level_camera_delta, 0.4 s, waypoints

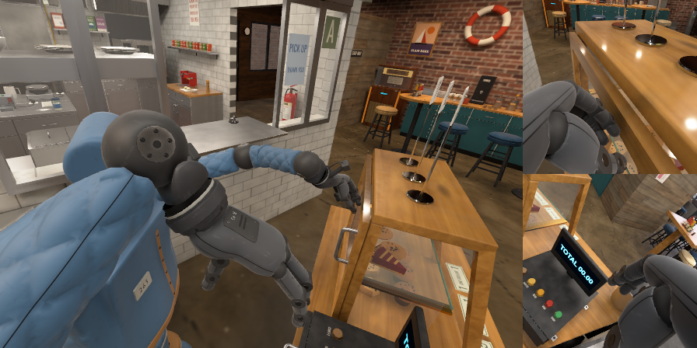R 6 289 219, 0 100 0, 100 0 -9, 96, tips 17 -13 122, 29 106 123, 6 107 125, -18 107 121. L 304 418 612, 56 78 -29, -46 0 -89, 20, tips 17 -29 124, 25 -65 125, 6 -65 124, -13 -40 67. Camera 620, 3 47 88, 100 -6 0

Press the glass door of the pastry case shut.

R499500501 L507500498500499499501t500501499i500500500m500500500r500501500
